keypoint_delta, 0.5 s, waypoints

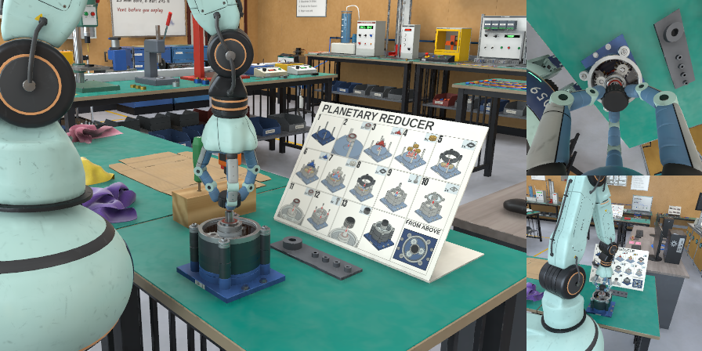R -59 299 918, -3 100 9, 94 5 -34, 33, tips 0 -23 145, 22 13 146, -21 12 145. Base. Camera 452, 0 27 96, 100 0 0

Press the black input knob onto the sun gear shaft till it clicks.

R500520502514500496486499506t500526486i466481477m532481477 B500500500
